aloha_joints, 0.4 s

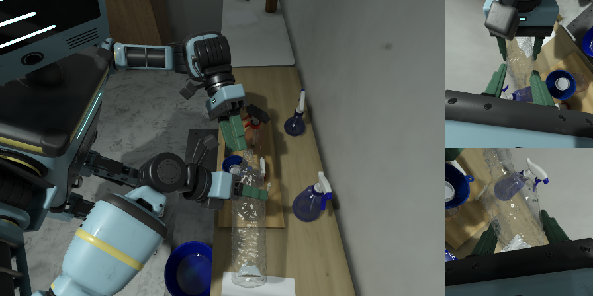R joints 140 53 -99 121 -127 66 5, 603 -207 238, 78 10 -61, 61 -33 72, 67. L joints 113 8 -54 87 -104 69 -75, 572 -123 308, 25 -77 -58, -43 45 -78, 40. Torso joints 321. Base. Camera 571 -426 720, -6 58 -81, 100 3 -5
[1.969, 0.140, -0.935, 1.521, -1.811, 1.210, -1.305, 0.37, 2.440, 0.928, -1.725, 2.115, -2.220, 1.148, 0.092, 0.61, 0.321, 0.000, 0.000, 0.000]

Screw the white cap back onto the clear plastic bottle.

[1.969, 0.141, -0.935, 1.519, -1.808, 1.211, -1.307, 0.00, 2.441, 0.928, -1.725, 2.115, -2.219, 1.148, 0.092, 0.57, 0.321, 0.000, 0.000, 0.000]
